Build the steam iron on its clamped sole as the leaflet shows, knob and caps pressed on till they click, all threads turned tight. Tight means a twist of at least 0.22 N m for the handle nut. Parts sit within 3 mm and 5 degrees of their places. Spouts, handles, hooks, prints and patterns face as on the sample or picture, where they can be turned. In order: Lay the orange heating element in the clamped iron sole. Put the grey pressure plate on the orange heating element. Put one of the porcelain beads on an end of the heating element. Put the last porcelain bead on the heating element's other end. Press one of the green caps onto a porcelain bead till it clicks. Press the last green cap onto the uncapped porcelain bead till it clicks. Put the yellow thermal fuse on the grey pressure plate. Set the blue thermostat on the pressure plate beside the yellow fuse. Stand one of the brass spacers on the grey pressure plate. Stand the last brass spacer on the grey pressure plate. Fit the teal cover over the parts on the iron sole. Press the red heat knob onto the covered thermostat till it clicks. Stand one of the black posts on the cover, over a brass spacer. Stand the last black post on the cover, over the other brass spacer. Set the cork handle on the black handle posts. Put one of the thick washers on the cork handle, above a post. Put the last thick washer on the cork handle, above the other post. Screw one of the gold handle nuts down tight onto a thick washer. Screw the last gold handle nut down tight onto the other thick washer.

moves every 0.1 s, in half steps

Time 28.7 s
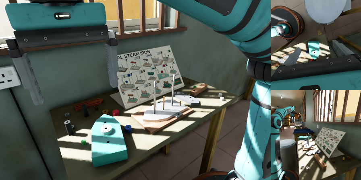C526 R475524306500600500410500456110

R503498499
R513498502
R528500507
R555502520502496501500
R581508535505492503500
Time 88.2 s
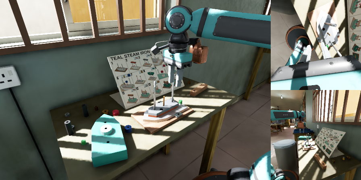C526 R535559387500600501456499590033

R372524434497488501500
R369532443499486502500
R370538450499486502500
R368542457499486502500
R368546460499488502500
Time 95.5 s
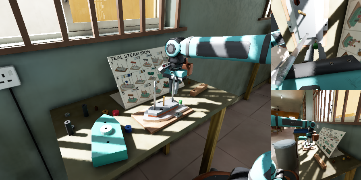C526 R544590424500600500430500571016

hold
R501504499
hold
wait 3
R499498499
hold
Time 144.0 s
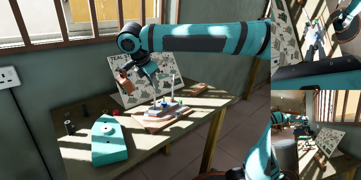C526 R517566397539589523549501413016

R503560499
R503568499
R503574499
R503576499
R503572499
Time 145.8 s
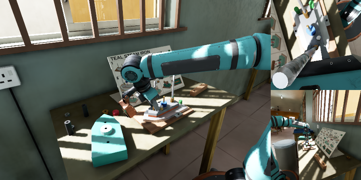C526 R518593397538590522549500413028

hold
hold
R498470496499506502532
R492442491497514505500
R470410476495530513500
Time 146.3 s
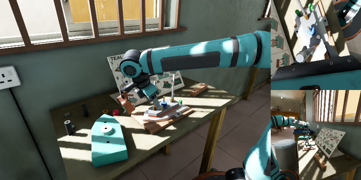C526 R516587396538591519545500411060

R448396461492544519500
R420400445494558523500
R400416436494566528500
R386442431497570528500
R379466428498572528500
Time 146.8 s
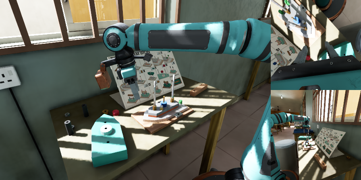C526 R495568383522597500497501400060

R374498426501572528500
R375522423504570528500
R390548423507564525500
R410562426509554520500
R442560445507536515500
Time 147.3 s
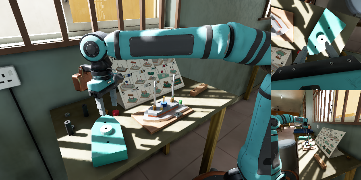C526 R471574368505600498451501413060

R469546465503520510500
R488530481
R498514489
R501506494501502502500
hold
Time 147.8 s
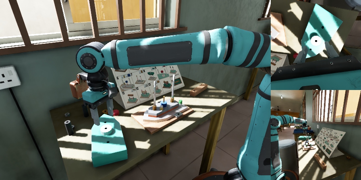C526 R466582363500600500444500417060

hold
hold
R503520498
R504542495
R502554496
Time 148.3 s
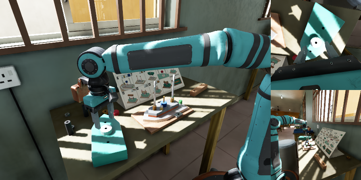C526 R466587363500600500443500418060

R502548496
R502540499
R503534498
R503520501
hold
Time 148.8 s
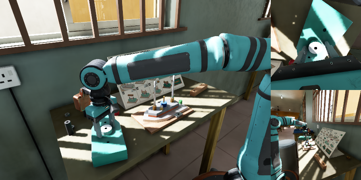C526 R466596362500600500443500418060

hold
hold
R503496498500500500460
R503496498500500500460
R502498499500500500460
R502498499500500500460
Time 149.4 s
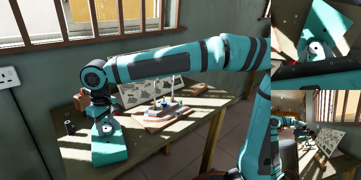C526 R466595362500600500443500418044

R502498499500500500490
R502498499500500500490
R502498499500500500490
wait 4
R504472499500496500500
R508444502500490500500
R521408510498474501500
R536386519498456501500
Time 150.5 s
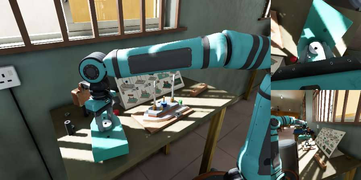C526 R467587363500600500449500414044

R551376528500442500500
R562378532500434500500
R566388536500430500500
R567396538500428500500
R567404541502428500500
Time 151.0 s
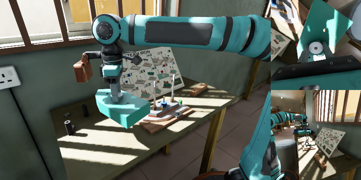C526 R481560371500600499500499400044

R570410542502428500500
R573418545500428500500
R578426550500428500500
R584436555501428498500
R589444563501430498500
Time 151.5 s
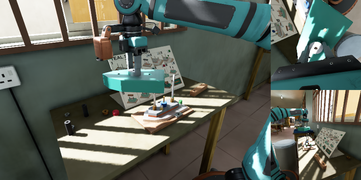C526 R498542382500600500557500418044

R596456568501430498500
R603466574500430500500
R608484577500432500500
R606500577502440499500
R585522563502456499500
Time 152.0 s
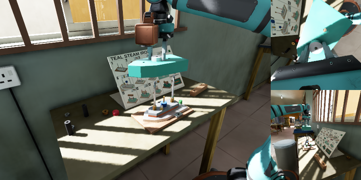C526 R521536399499600499592500460044

R560538544502472499500
R531554523501486497500
R514564510
R502562501
R502554499
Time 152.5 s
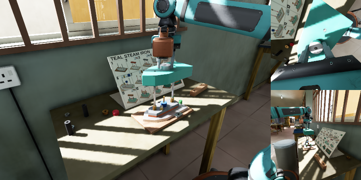C526 R529549405501600500596499473044

R501538498
R501526498
R501512498
hold
hold
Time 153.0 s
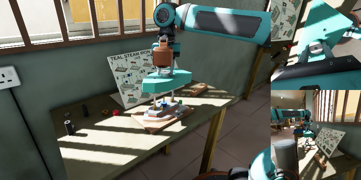C526 R529555405501600500596500473044

hold
R502504499
R501512498
R501520498
R501526498
R502530499
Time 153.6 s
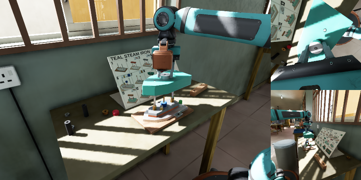C526 R529559405501600500596499473044

R502530499
R501530498
R501526498
R501516498
hold
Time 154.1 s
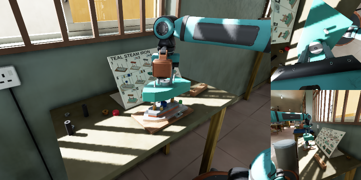C526 R529566405501600500596499473044

hold
hold
R502518499
R502540499
R501564498
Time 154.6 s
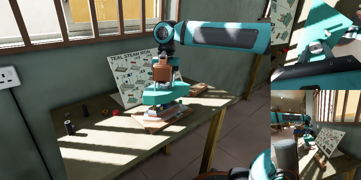C526 R529571405501600500596499473044

R501572498
R501574498
R502568499
R502552499
R501532498
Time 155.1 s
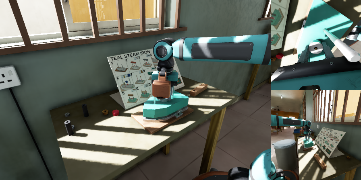C526 R529588405501600500596499473044

R501514498
hold
hold
R502500499500500500512
hold
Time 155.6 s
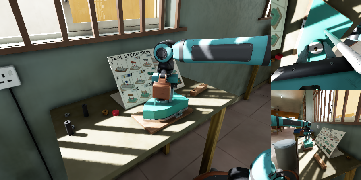C526 R529589405500600500596500473056

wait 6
R499498498
hold
hold
hold
R499474498
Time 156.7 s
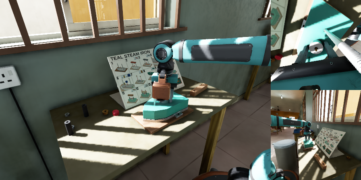C526 R528589405500600500596500473056

R494450500
R481426505
R463422510
R440432515500506500500
R415452516500516500500
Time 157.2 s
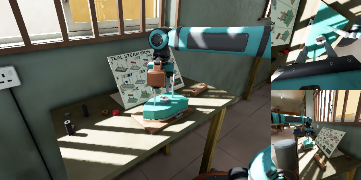C526 R522574407500600500596500472056

R389480514500528500500
R372502508500536500500
R366524503500542500500
R369536497501546502500
R373550492501546502500
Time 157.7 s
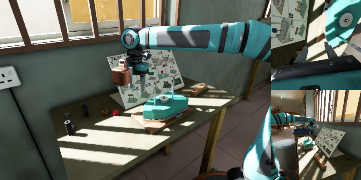C526 R493576409501600500584499445056

R379560491501544502500
R392570495501538502500
R411574496500530503500
R443562497500520503500
R470544497
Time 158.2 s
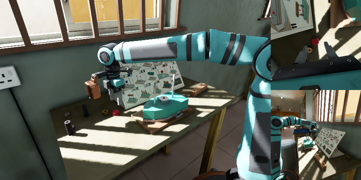C526 R471590408501600500566500425056

R490524499500504500500
R498512499
hold
hold
hold
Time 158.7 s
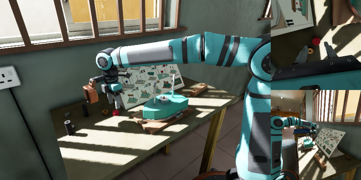C526 R468595408501600500563499423056

hold
hold
hold
R504498501
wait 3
R504516498500500503494
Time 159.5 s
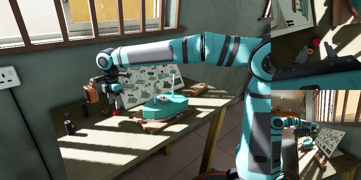C526 R468595408501600500563500423056

R505536497
R505546497
R504542498
R504536498
R504530498
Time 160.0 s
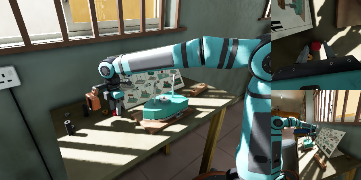C526 R469605408500600500563500423050

R504518498
hold
hold
hold
R501496498500500500460
R501496498500500500460
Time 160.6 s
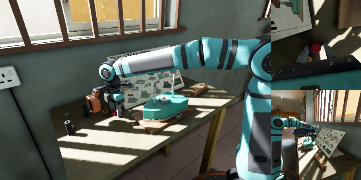C526 R469607408500600500563500423046

R501498498500500500460
R503498500500500500490
R503498500500500500490
R503498500500500500490
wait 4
R503474500
R506448499
R518412497
